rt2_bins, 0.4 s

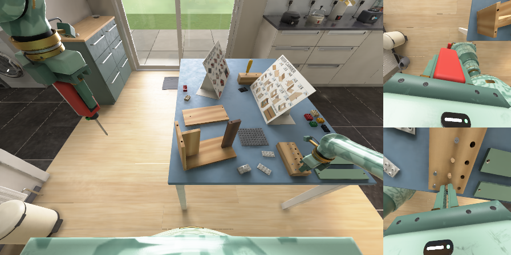R 399 -534 54, -1 -1 -100, 39 -92 1, 6. L 401 282 468, 1 2 -100, -24 -97 -2, 42. Base. Head 0 50. Camera 109 0 709, 64 0 -77, 0 -100 0

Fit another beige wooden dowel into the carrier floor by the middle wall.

0 128 128 138 128 128 128 255 128 128 128 128 128 128 181 128 128 128 128 128
